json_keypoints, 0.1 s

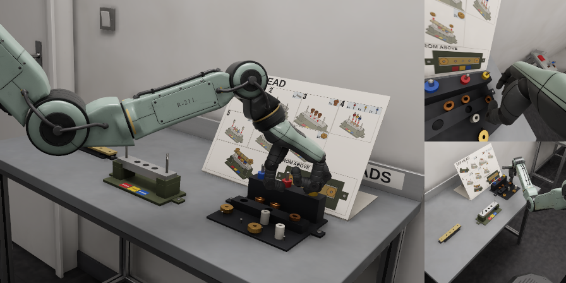R 692 -367 82, -1 1 -100, 70 -72 -1, 21, tips 22 29 129, 23 84 130, 8 53 90, -13 48 79. Camera -70 -858 453, 69 66 -29, 71 -71 6
{"arm": {"points": [692.7, -368.0, 201.5, 677.6, -351.9, 81.8, 706.0, -381.2, 81.3], "thumb": [22.4, 28.5, 128.7], "index": [22.5, 84.5, 130.1], "middle": [7.8, 52.5, 89.8], "ring": [-13.4, 48.4, 79.1]}}

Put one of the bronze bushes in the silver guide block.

{"arm": {"points": [694.4, -375.1, 191.4, 680.8, -359.0, 71.4, 708.6, -390.3, 71.3], "thumb": [22.4, 28.0, 128.8], "index": [22.2, 85.6, 130.3], "middle": [7.8, 52.6, 90.5], "ring": [-13.4, 48.4, 80.4]}}
